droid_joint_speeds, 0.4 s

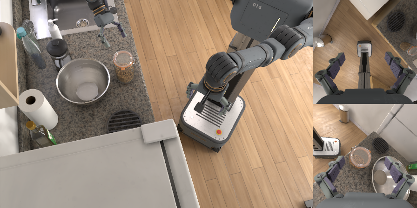R joints -7 80 58 136 -92 -127, 414 -540 1170, 28 73 -62, 95 -12 29, 106. L joints 105 -23 11 7 -115 25, 609 -27 1410, -1 0 -100, 0 -100 0, 106. Torso joints 907. Camera 1063 14 2269, -39 -19 -90, -52 85 4

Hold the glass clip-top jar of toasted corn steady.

[-0.23, -0.29, -0.63, 0.21, -0.07, 0.05, 0.00, 0.00, 0.00, -0.01, 0.00, 0.01, 0.00, 0.00, 0.000]
